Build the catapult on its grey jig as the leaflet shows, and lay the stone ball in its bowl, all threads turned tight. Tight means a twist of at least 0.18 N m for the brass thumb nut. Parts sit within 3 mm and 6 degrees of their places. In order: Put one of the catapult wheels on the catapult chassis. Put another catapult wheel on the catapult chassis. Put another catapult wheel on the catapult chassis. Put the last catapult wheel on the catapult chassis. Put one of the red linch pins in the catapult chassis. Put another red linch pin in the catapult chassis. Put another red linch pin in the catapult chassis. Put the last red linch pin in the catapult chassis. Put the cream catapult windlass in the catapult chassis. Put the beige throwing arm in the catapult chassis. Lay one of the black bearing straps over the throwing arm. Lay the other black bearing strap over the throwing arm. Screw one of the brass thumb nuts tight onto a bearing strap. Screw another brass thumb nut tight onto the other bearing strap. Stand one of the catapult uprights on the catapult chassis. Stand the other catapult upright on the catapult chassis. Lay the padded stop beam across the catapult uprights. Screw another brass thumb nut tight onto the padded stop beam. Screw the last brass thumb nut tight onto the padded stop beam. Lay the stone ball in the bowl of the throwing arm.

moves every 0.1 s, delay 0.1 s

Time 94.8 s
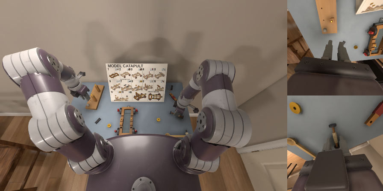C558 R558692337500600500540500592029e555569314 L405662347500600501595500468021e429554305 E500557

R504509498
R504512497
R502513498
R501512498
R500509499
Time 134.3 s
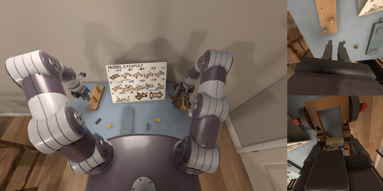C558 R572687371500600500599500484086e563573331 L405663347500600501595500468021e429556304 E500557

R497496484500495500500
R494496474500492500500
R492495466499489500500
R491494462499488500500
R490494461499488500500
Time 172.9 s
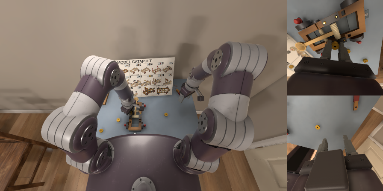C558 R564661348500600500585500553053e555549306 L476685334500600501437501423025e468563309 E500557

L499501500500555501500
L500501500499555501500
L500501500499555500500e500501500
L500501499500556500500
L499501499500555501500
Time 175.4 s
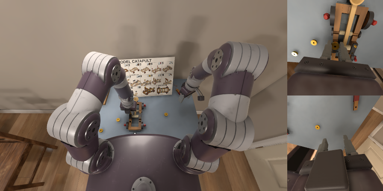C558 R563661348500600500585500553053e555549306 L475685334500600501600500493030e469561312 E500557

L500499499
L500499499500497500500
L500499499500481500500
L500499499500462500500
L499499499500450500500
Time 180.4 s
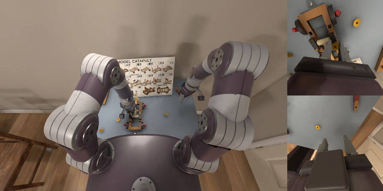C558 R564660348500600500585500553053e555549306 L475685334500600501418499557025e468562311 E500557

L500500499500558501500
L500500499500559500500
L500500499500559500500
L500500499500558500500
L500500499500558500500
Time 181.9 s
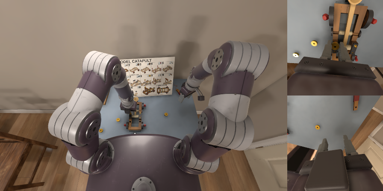C558 R564660348500600500585500553053e555549306 L476685334500600501599501489025e469561312 E500557

L499500499500500500510
L499500499500500500508
hold
hold
L500499499500496500500
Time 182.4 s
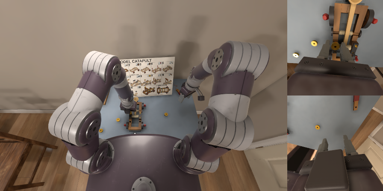C558 R564660348500600500585500553053e555548306 L475685334500600501599501489035e469561312 E500557

L500499499500480500500
L500499499500462500500
L500499499501450500500
L500499499501444500500
L499499499500443500500
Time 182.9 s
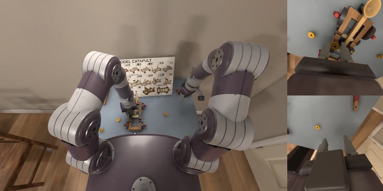C558 R564660348500600500585500553053e555548306 L476685333499600501593500537033e469561312 E500557

L499500499500442500500
L499500500501442500500
L500499500501442500500
L500499499500442499500
L500499498500442499500
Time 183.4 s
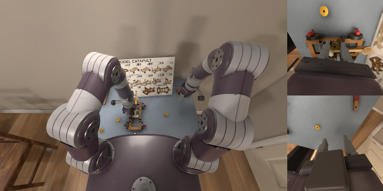C558 R564660348500600500585500553053e555548306 L475685334499600501510499599033e469562311 E500557

L499500499501442500500
L499500499501443500500
L500499499500442500500
L500499499500442500500
L500499500500442500500
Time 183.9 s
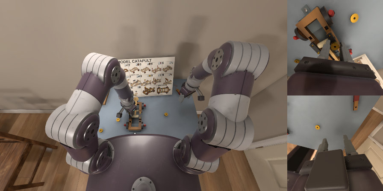C558 R564660348500600500585500553053e555548306 L475685333499600501417499555033e468562311 E500557

L500499499501442499500
L499500499501443499500
L499500499500443500500
L500499499500442500500
L500499499501442500500
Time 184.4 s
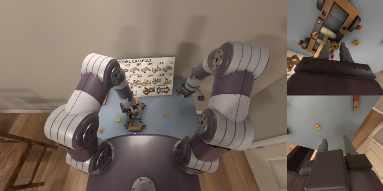C558 R564660348500600500585500553053e555548306 L475685334499600501412500452033e468562311 E500557

L500499499501442500500
L499499499501442499500
L499499499501442499500
L499500499500443500500
L500500499500446500500
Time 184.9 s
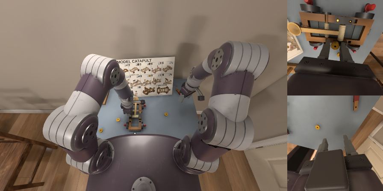C558 R564660348500600500585500553053e555548306 L475685334500600501502501400033e468562310 E500557

L500499499501454500500
L500499499501472500500
L500499499500491500467
L500499499500499500500
hold
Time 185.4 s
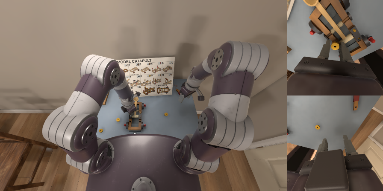C558 R564660348500600500585500553053e555548306 L476685334499600501563501422028e468562310 E500557

hold
L499500499500504500500
L499500499500520500500
L499500499500538500500
L499500499500550500500
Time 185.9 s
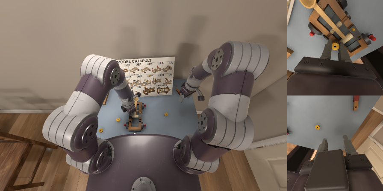C558 R563660348500600500585500553053e555549306 L475685334499600501553501415025e468562310 E500557

L499500499500555500500
L499500499499557500500
L499500499499558500500
L499500499500558501500
L499500499500558501500
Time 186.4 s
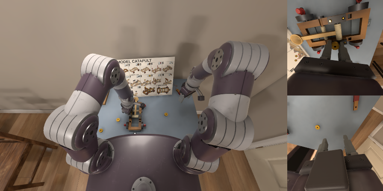C558 R563660348500600500585500553053e555549306 L475685334500600501455501411025e468562310 E500557

L499500499499557500500
L499500499499558500500
L500500500499558501500
L500500500500558501500
L500500500500558501500
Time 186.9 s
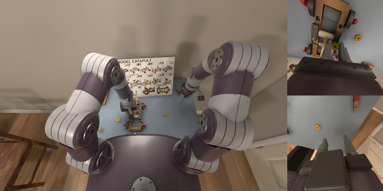C558 R564660348500600500585500553053e555549306 L475685333500600501400500498025e468562311 E500557

L500500500500558500500
L500500500500559500500
L500500500500558500500
L500500499500558500500
L500500499500558501500
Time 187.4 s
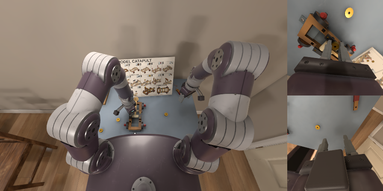C558 R564660348500600500585500553053e555549306 L476685334500600501451499587025e469562312 E500557

L500500499500558501500
L500500499500558500500
L500500499499557500500
L500500499499558500500
L500500499500558500500
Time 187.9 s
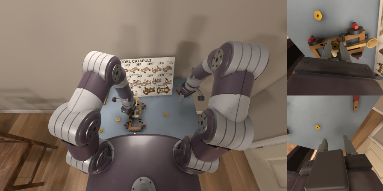C558 R564660348500600500585500553053e555548306 L476685334499600501555499584025e469561312 E500557

L499500499500557500500
L499500499500554500500
L499500499500547500500
L499500499500529500500
hold
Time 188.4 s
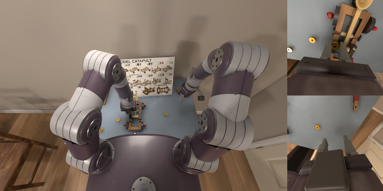C558 R563660348500600500585500553053e555549306 L475685333500600501600500498025e469561313 E500557

hold
hold
L499500499500500501510
L499500499500500501508
hold
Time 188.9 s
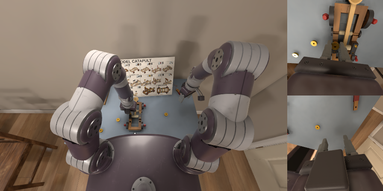C558 R563660348500600500585500553053e555549306 L475685334500600501599501489025e469561313 E500557

L500499500
L500499500500489500500
L500499499500470499500
L500499499501455499500
L499499499501447500500
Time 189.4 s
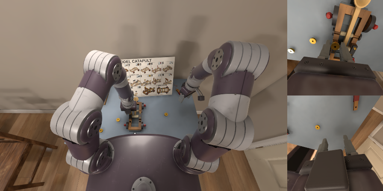C558 R563660348500600500585500553053e555548306 L475685333500600501599500510033e469561313 E500557

L499499499500444500500
L500500500500443500500
L500500500500442500500
L500499499500442500500
L499499499501442500500
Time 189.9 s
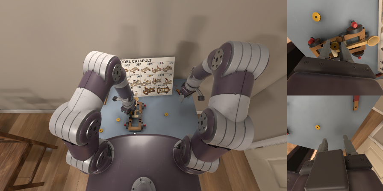C558 R564660348500600500585500553053e555548306 L475685334499600501542500591033e469562313 E500557

L499499499501442500500
L500499499500442499500
L500500499500442499500
L500500499500442500500
L500499499500442500500
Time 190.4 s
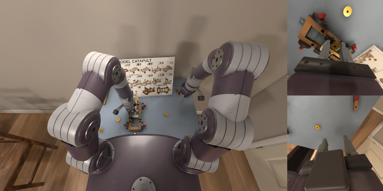C558 R564660348500600500585500553053e555549306 L475685334500600501438499579033e469562312 E500557

L499499499501442500500
L499499499501443500500
L500499499500442500500
L500500499500442499500
L500500499501442499500
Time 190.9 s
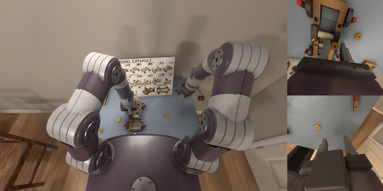C558 R564660348500600500585500553053e555549306 L475685334499600501402499482033e469562311 E500557

L499499499501442500500
L499499499500442500500
L500499499501442500500
L500499499501443500500
L500500499501442499500
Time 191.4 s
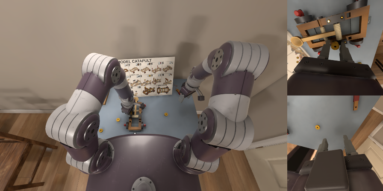C558 R564660348500600500585500553053e555548306 L475685334499600501470501405033e469562311 E500557

L499500499500444499500
L499499499500449500500
L500499499501462500500
L500499499501482500500
L500499499500496500467
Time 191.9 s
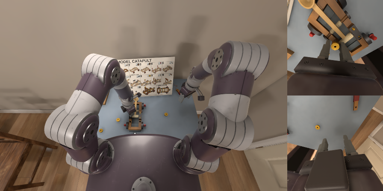C558 R564660348500600500585500553053e555549306 L475685333500600501560501420033e468562310 E500557

hold
hold
hold
L499500500500511500500
L499500500500530500500
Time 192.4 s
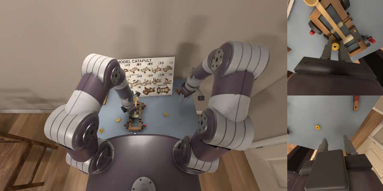C558 R564660348500600500585500553053e555549306 L476685333500600501563501422025e468562310 E500557

L499500499500545500500
L500500499500553500500
L499500499500556500500
L499500499500558500500
L500500499500558501500
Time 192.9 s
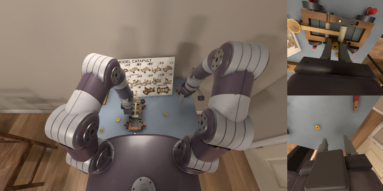C558 R564660348500600500585500553053e555549306 L476685333500600501487501401025e468562311 E500557

L500500499499558501500
L500500499499558500500
L500500499499558500500
L500500500500558501500
L500500500500558501500
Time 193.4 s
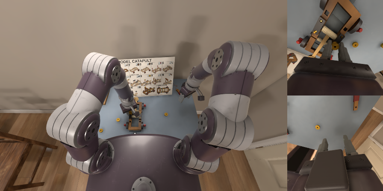C558 R564660348500600500585500553053e555549306 L476685333500600501406500465025e469562312 E500557

L500500500500558501500
L500500500499558500500
L500500500499557501500
L500500500500558501500
L500500499500558500500e499500499
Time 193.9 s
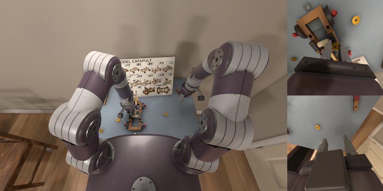C558 R564660348500600500585500553053e555549306 L475685334499600500425499566025e469562313 E500557

L500500499500558500500
L500500499500558500500
L500500499500558500500
L500500499500557500500
L500500499499557500500
